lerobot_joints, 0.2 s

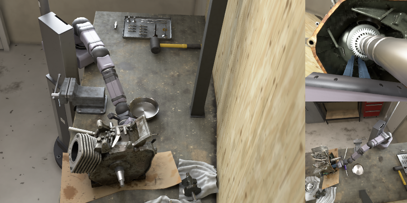R joints 109 77 41 29 -31 33, -275 -779 117, -55 -84 0, -44 29 -85, 16. Torso joints 744. Camera -946 -1516 1504, 50 47 -72, 72 -70 4
{"j1.pos": 108.7, "j2.pos": 77.4, "j3.pos": 40.9, "j4.pos": 28.6, "j5.pos": -31.5, "j6.pos": 33.3, "grip.pos": 13, "t1.pos": 744.3}

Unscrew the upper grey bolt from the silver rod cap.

{"j1.pos": 108.8, "j2.pos": 77.3, "j3.pos": 41.1, "j4.pos": 28.0, "j5.pos": -31.6, "j6.pos": 33.9, "grip.pos": 0, "t1.pos": 744.3}
